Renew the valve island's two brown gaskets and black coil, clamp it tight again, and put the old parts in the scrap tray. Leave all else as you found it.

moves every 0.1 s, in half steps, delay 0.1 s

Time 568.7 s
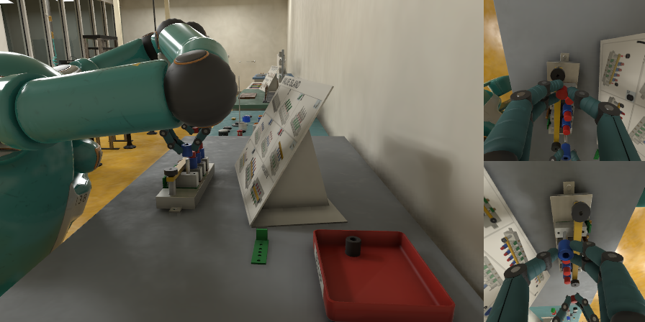C516 R467550454501597525400499508015t500484645i512516646m488515646e486512370 L467547500500600500600500492006t500512645i512490646m488487647e428493563

R502526501497470500500
R502524501497442500500
R502520501498424499500
R502518501500420500500
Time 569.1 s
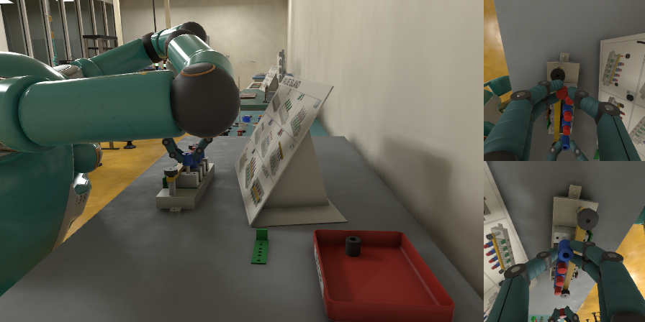C516 R467556455494598520401497484015t500484645i512516646m488515646e487516372 L467547500500600500600500492006t500512645i512490646m488487647e428493563

R502518501502436501500
R500520500502464501500e500514503
R500516500501484498500e500504500
hold
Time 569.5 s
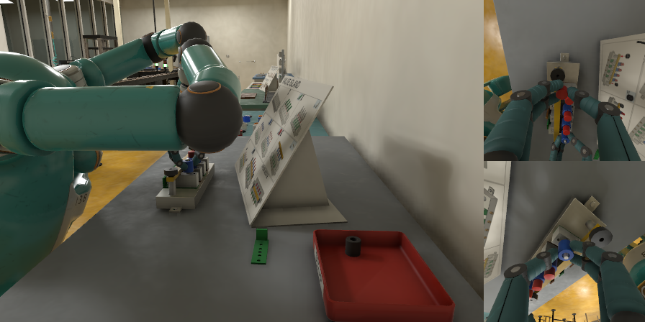C516 R467560455485598516418497442015t500484645i512516646m488515646e487521374 L467547500500600500600500492006t500512645i512490646m488487647e428493563

hold
R500502500
hold
Rt500505498i500495498m500496499
Rt500501500i500499500m500499500
Rt500498500i500502500m500502500
Rt500497500i500503500m500503500
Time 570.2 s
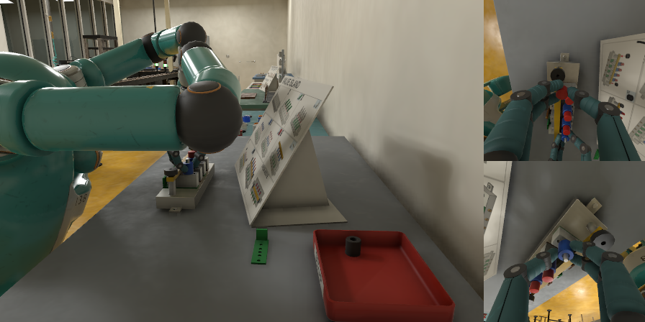C516 R467560455485598516420497440016t500483645i512516646m488515646e487521374 L467547500500600500600500492006t500512645i512490646m488487647e428494563

Rt500497500i500504500m500503500
hold
hold
Ri500505501m500501500
R498492499
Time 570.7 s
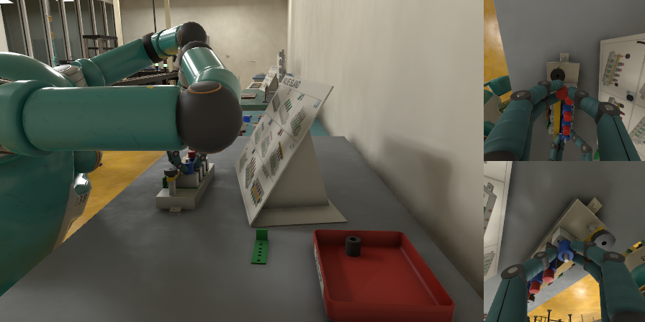C516 R467561455485598516420497440021t500480645i512517646m488519646e487521374 L467547500500600500600500492006t500512645i512490646m488487647e428494563

R498478499i500506501
R498466499500502500500m500501500
R500462500499506502500t500499500i500501500
R500466500496522505500i500499500m500501500
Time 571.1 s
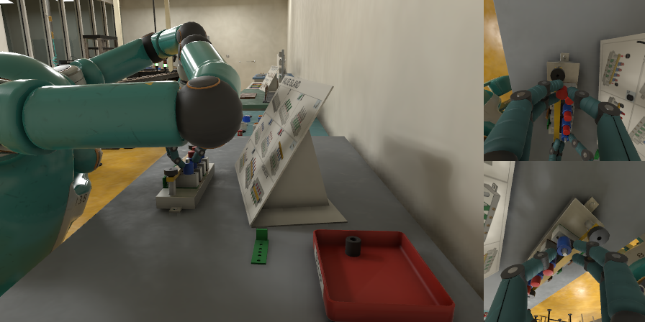C516 R467556455485598516419497441024t500479645i512522647m488519646e487519375 L467547500500600500600500492006t500512645i512490646m488487647e428494563

R501472498492546507500m500501500
R503480492487568507500t500499500
R505488484484586510500e494466485
R507492478483598512500
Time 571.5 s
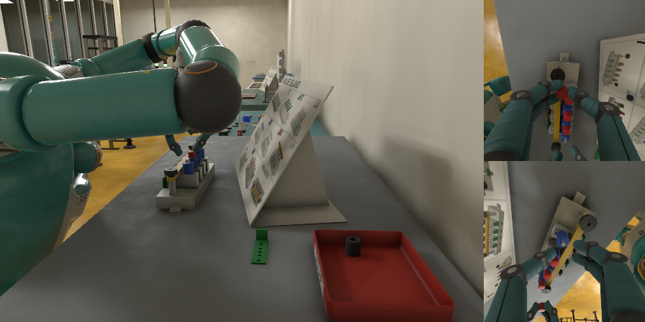C516 R468550454486598515405491469025t500478645i512521647m488520647e487514375 L467547500500600500600500492006t500512645i512490646m488487647e428494563

R507492475484600510500
R508494473484600510500
R509496472484602510500
R509496472484602508500e488470473
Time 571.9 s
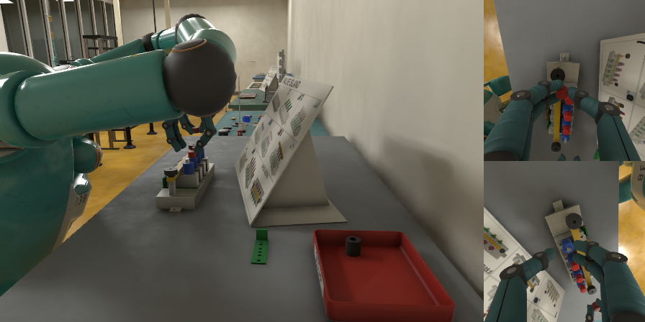C516 R469549449489599512411484543026t500478645i512521647m488521647e485507369 L467547500500600500600500492006t500512645i512490646m488487647e428494563

R509496472485602506500e487468472
R509498472487602507500e487474474
R511498470488604509500e484476475
R511498470488602506500e484474472
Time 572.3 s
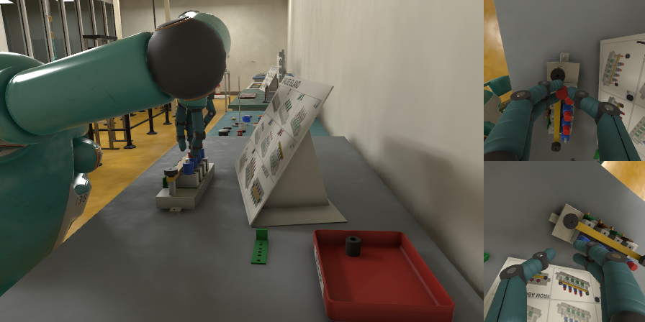C516 R471548442492599509467489594026t500478645i512521647m488521647e483502364 L467547500500600500600500492006t500512645i512490646m488487647e428493563

R511498470489602504500
R509496472490604503500 L501498483
R509498469490604503500 L500498452
R509500469492602504500 L501498414
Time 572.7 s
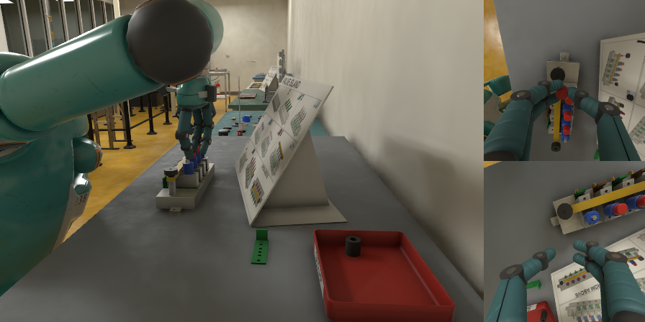C516 R474548436495600506543497590026t500478645i512521647m488521647e479497358 L467547499500600500600500492006t500512645i512490646m488487647e429493562

R512500469493602502500e481480475 L502500384e572488422
R512498469492604501500e480478477 L502504369e576484404
R509498469493604499500e482482478 L501506366e569486394
R509500472496592499500e483488479 L502512384t500489495i500507497m500511496e554496405
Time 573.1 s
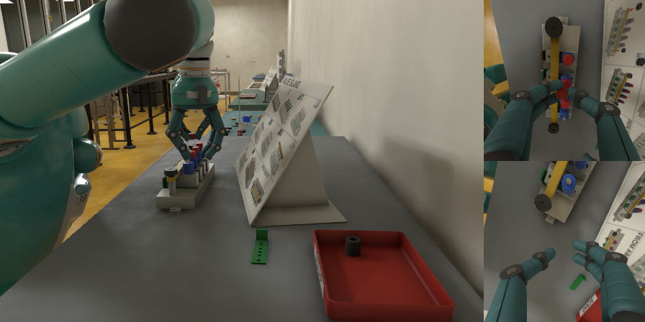C516 R476547429497600503594502534026t500478645i512521647m488521647e475493353 L468547476500600501600500492006t500512645i512490646m488487647e444491546

R509498476496576499500 L500520416t500487494i500509496m500512495e537504430
R506500482496564499500 L500520452497500500500m500513495e519504459
R505500484497560498500 L501510483t500486493e507506488
R504500488498546499500 Lt500488495i500508497m500512496e502506501
